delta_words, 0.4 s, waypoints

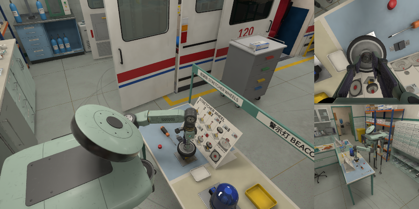R 181 967 809, 0 100 0, -6 0 100, 30. Base. Camera 1102, -1 62 78, 100 1 0

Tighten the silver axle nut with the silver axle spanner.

R left 1 up 11 ccw 2 B500500500
